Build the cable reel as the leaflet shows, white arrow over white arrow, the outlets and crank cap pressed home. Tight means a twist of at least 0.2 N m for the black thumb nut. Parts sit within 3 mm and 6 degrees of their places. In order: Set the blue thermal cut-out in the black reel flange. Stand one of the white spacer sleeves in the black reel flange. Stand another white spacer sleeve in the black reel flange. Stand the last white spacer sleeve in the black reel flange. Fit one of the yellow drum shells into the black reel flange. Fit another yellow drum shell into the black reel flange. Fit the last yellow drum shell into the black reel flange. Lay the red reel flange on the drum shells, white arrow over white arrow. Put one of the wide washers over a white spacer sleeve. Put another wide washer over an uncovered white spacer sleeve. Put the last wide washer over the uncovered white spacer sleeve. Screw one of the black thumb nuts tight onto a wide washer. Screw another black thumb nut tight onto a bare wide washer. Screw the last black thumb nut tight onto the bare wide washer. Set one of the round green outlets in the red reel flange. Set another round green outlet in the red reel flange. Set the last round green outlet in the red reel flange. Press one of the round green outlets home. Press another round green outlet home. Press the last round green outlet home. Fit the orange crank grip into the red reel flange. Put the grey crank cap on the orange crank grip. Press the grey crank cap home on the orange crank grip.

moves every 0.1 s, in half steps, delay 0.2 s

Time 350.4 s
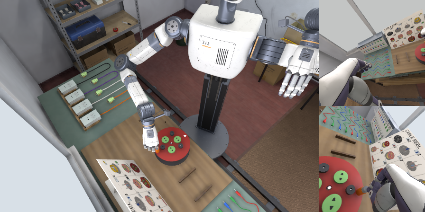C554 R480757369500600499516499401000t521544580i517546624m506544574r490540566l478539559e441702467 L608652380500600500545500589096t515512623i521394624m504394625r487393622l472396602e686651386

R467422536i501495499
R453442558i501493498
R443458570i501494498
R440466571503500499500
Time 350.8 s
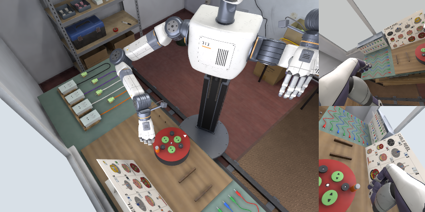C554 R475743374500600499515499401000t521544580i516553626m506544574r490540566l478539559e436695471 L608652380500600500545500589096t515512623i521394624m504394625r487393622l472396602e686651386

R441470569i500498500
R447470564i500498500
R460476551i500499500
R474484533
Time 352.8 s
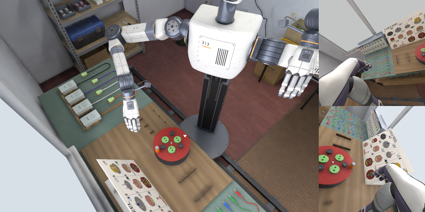C554 R458733395500600500515500401096t515490623i520601626m504605625r488600623l473596607e431676497 L608652380500600500545500589096t515512623i521394624m504394625r487393622l472396602e686651386

Rl499504498
hold
hold
hold
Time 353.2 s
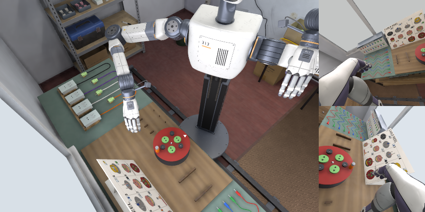C554 R458733395500600500515500401096t515488623i520601626m504606625r488606622l472604602e431676497 L608652380500600500545500589096t515512623i521394624m504394625r487393622l472396602e686651386

hold
hold
hold
hold
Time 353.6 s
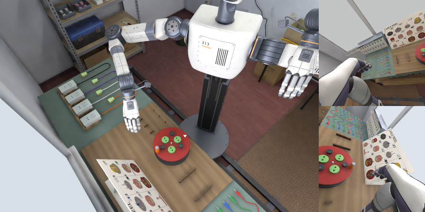C554 R458733395500600500515500401096t515488623i520601626m504606625r488606622l472604602e431676497 L608652380500600500545500589096t515512623i521394624m504394625r487393622l472396602e686651386

hold
hold
hold
hold
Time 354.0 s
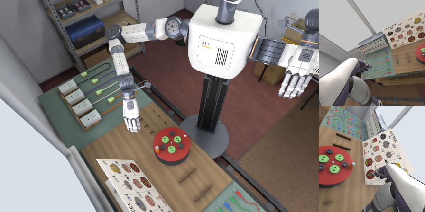C554 R458733395500600500515500401096t515488623i520601626m504606625r488606622l472604602e431676497 L608652380500600500545500589096t515512623i521394624m504394625r487393622l472396602e686651386

done
